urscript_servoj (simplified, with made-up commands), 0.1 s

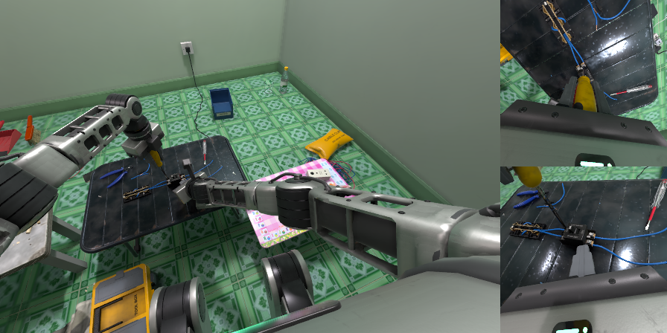R joints 46 -10 -86 34 -3 -18 -112, 566 120 302, 67 43 -60, 54 -84 0, 0. L joints 66 13 -64 40 59 -82 -100, 596 176 412, 3 0 -100, 84 -55 2, 27. Torso joints 22. Base. Head -15 50. Camera 114 -19 890, 62 -16 -77, -25 -97 0
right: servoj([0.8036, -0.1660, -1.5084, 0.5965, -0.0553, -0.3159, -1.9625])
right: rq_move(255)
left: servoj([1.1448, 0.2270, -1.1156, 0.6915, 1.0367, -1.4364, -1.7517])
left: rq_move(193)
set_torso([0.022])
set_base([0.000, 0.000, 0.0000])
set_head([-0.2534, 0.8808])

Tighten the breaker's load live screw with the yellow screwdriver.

right: servoj([0.8041, -0.1669, -1.5093, 0.5943, -0.0530, -0.3148, -1.9636])
left: servoj([1.1421, 0.2285, -1.1299, 0.6882, 1.0444, -1.4318, -1.9400])
left: rq_move(255)
set_base([0.000, 0.000, 0.0004])
